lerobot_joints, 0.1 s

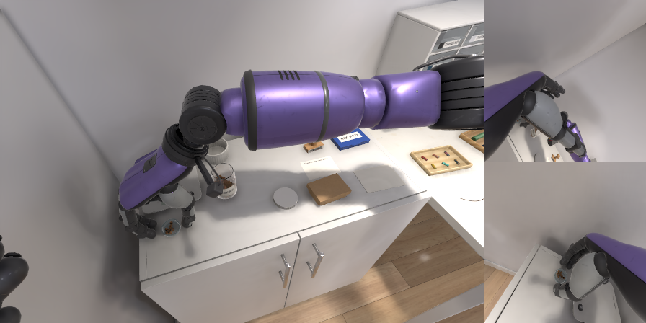R joints 38 37 -46 86 54 -55 -6, 818 -300 30, -1 1 -100, 80 61 0, 65, tips 26 36 218, 42 127 219, 11 127 219, -17 70 116, -37 69 105. L joints 7 19 -34 129 42 -26 78, 561 -83 460, -3 -99 14, -100 3 0, 168, tips 26 18 216, 37 -182 218, 7 -183 219, -22 -184 213, -49 -181 180. Torso joints 618. Camera 463 -130 595, 37 -58 -73, -88 -48 -6
{"right_j1.pos": 38.1, "right_j2.pos": 37.2, "right_j3.pos": -45.8, "right_j4.pos": 86.3, "right_j5.pos": 54.5, "right_j6.pos": -55.2, "right_j7.pos": -6.2, "right_grip.pos": 38, "right_thumb_x.pos": 26.5, "right_thumb_y.pos": 36.3, "right_thumb_z.pos": 217.6, "right_index_x.pos": 41.6, "right_index_y.pos": 126.8, "right_index_z.pos": 219.4, "right_middle_x.pos": 11.3, "right_middle_y.pos": 127.4, "right_middle_z.pos": 219.2, "right_ring_x.pos": -17.0, "right_ring_y.pos": 70.4, "right_ring_z.pos": 115.7, "right_little_x.pos": -37.4, "right_little_y.pos": 68.6, "right_little_z.pos": 104.5, "left_j1.pos": 7.3, "left_j2.pos": 19.3, "left_j3.pos": -33.8, "left_j4.pos": 129.1, "left_j5.pos": 42.5, "left_j6.pos": -25.9, "left_j7.pos": 78.1, "left_grip.pos": 100, "left_thumb_x.pos": 26.3, "left_thumb_y.pos": 18.5, "left_thumb_z.pos": 216.2, "left_index_x.pos": 36.9, "left_index_y.pos": -182.4, "left_index_z.pos": 218.3, "left_middle_x.pos": 7.0, "left_middle_y.pos": -183.0, "left_middle_z.pos": 219.2, "left_ring_x.pos": -21.9, "left_ring_y.pos": -184.0, "left_ring_z.pos": 212.8, "left_little_x.pos": -49.1, "left_little_y.pos": -180.8, "left_little_z.pos": 180.0, "t1.pos": 617.5}

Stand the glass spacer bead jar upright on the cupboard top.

{"right_j1.pos": 37.6, "right_j2.pos": 37.1, "right_j3.pos": -45.9, "right_j4.pos": 86.0, "right_j5.pos": 53.9, "right_j6.pos": -54.3, "right_j7.pos": -6.3, "right_grip.pos": 34, "right_thumb_x.pos": 26.5, "right_thumb_y.pos": 37.3, "right_thumb_z.pos": 217.6, "right_index_x.pos": 41.6, "right_index_y.pos": 125.8, "right_index_z.pos": 219.4, "right_middle_x.pos": 11.3, "right_middle_y.pos": 126.4, "right_middle_z.pos": 219.2, "right_ring_x.pos": -18.0, "right_ring_y.pos": 70.4, "right_ring_z.pos": 115.7, "right_little_x.pos": -36.4, "right_little_y.pos": 68.6, "right_little_z.pos": 104.5, "left_j1.pos": 7.3, "left_j2.pos": 19.3, "left_j3.pos": -33.8, "left_j4.pos": 129.0, "left_j5.pos": 42.5, "left_j6.pos": -25.8, "left_j7.pos": 78.1, "left_grip.pos": 100, "left_thumb_x.pos": 26.2, "left_thumb_y.pos": 18.5, "left_thumb_z.pos": 216.2, "left_index_x.pos": 36.9, "left_index_y.pos": -182.3, "left_index_z.pos": 218.3, "left_middle_x.pos": 7.0, "left_middle_y.pos": -182.9, "left_middle_z.pos": 219.3, "left_ring_x.pos": -21.9, "left_ring_y.pos": -184.0, "left_ring_z.pos": 212.8, "left_little_x.pos": -49.1, "left_little_y.pos": -180.7, "left_little_z.pos": 180.0, "t1.pos": 617.6}
